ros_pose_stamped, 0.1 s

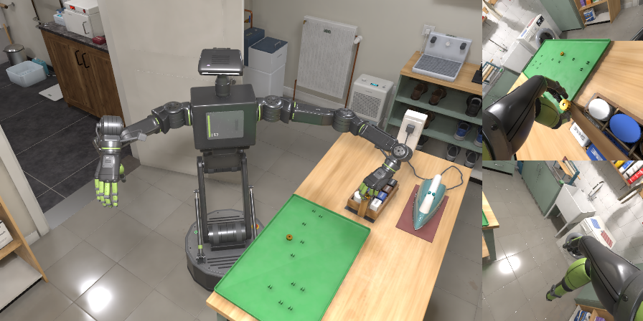R 520 -397 350, 0 0 -100, 99 -16 0, 96, tips 15 -12 123, 21 106 124, 4 106 125, -13 107 122, -28 104 102. L 429 562 129, 2 -2 -100, -36 93 -2, 27, tips 15 -26 124, 25 -69 126, 6 -67 125, -10 -42 56, -22 -41 51. Base. Camera 1485 -104 1256, -76 10 -64, 12 99 0
right_pose: {position: {x: 0.5203, y: -0.3965, z: 0.3502}, orientation: {x: 0.763, y: 0.646, z: 0.000, w: 0.001}}
right_gripper: {position: 0.0960}
right_thumb: {thumb_x: 0.0150, thumb_y: -0.0120, thumb_z: 0.1231}
right_index: {index_x: 0.0211, index_y: 0.1056, index_z: 0.1242}
right_middle: {middle_x: 0.0040, middle_y: 0.1063, middle_z: 0.1253}
right_ring: {ring_x: -0.0125, ring_y: 0.1067, ring_z: 0.1216}
right_little: {little_x: -0.0281, little_y: 0.1044, little_z: 0.1022}
left_pose: {position: {x: 0.4290, y: 0.5623, z: 0.1295}, orientation: {x: -0.182, y: 0.983, z: -0.009, w: 0.006}}
left_gripper: {position: 0.0269}
left_thumb: {thumb_x: 0.0152, thumb_y: -0.0261, thumb_z: 0.1240}
left_index: {index_x: 0.0248, index_y: -0.0686, index_z: 0.1257}
left_middle: {middle_x: 0.0058, middle_y: -0.0675, middle_z: 0.1255}
left_ring: {ring_x: -0.0101, ring_y: -0.0416, ring_z: 0.0565}
left_little: {little_x: -0.0219, little_y: -0.0413, little_z: 0.0514}
base: {forward: 0.0000, left: 0.0000, turn_left: 0.000}

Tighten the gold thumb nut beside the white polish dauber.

right_pose: {position: {x: 0.5202, y: -0.3959, z: 0.3505}, orientation: {x: 0.763, y: 0.646, z: 0.000, w: 0.001}}
right_thumb: {thumb_x: 0.0149, thumb_y: -0.0120, thumb_z: 0.1231}
left_pose: {position: {x: 0.4277, y: 0.5627, z: 0.1301}, orientation: {x: -0.394, y: 0.919, z: -0.008, w: 0.008}}
left_gripper: {position: 0.0316}
left_thumb: {thumb_x: 0.0154, thumb_y: -0.0238, thumb_z: 0.1240}
left_index: {index_x: 0.0238, index_y: -0.0704, index_z: 0.1256}
left_middle: {middle_x: 0.0058, middle_y: -0.0704, middle_z: 0.1256}
left_ring: {ring_x: -0.0102, ring_y: -0.0409, ring_z: 0.0620}
left_little: {little_x: -0.0210, little_y: -0.0383, little_z: 0.0554}
base: {forward: 0.0002, left: -0.0001, turn_left: 0.000}
